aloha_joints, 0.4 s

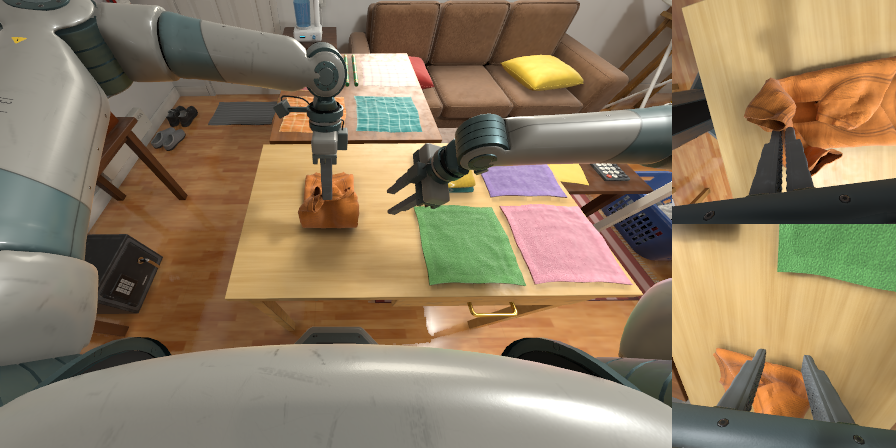R joints 95 53 -105 134 71 -59 -4, 505 -156 861, 25 33 -91, -97 4 -25, 50. L joints 101 19 -102 105 110 -81 -8, 493 21 906, -21 1 -98, 98 0 -21, 6. Torso joints 629. Base. Head 0 57. Camera 125 -1 1340, 54 0 -84, 0 -100 0
[1.768, 0.331, -1.778, 1.840, 1.923, -1.413, -0.135, 0.04, 1.658, 0.925, -1.835, 2.340, 1.237, -1.022, -0.071, 0.39, 0.629, 0.000, 0.000, 0.000, 0.001, 1.001]

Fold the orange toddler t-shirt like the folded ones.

[1.733, 0.287, -1.760, 1.581, 1.980, -1.516, -0.333, 0.06, 1.659, 0.925, -1.834, 2.340, 1.238, -1.022, -0.072, 0.39, 0.628, 0.000, 0.000, 0.000, 0.001, 0.998]
